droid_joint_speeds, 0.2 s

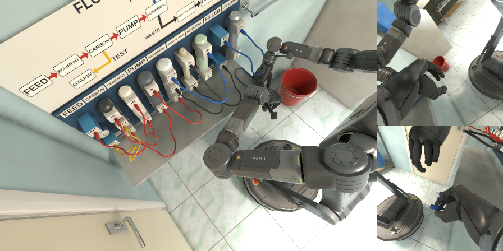R joints 39 15 -40 67 -101 93 128, 400 -61 7, -44 0 -90, 0 100 0, 7, tips 15 35 124, 24 58 126, 6 57 125, -10 40 61, -21 40 55. L joints 59 40 -84 113 -96 55 143, 308 39 62, 0 0 -100, 21 98 0, 21, tips 15 -29 124, 24 -65 125, 6 -65 125, -10 -40 66, -21 -39 60. Torso joints 378. Base. Camera 151 533 972, 35 -15 -92, -63 -77 -11

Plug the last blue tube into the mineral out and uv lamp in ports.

[0.00, 0.00, 0.00, 0.00, 0.00, 0.00, 0.00, 1.00, 0.000, 0.000, 0.000, 0.000, 0.000, 0.000, 0.000, 0.000, 0.000, 0.000, 0.005, -0.015, -0.001, 0.005, -0.008, 0.00, 0.00, 0.00, 0.00, 0.00, 0.00, 0.00, 0.78, 0.000, 0.000, 0.000, 0.000, 0.000, 0.000, 0.000, 0.000, 0.000, 0.000, 0.000, 0.000, 0.000, 0.000, 0.000, 0.000, 0.000, 0.000, 0.00]
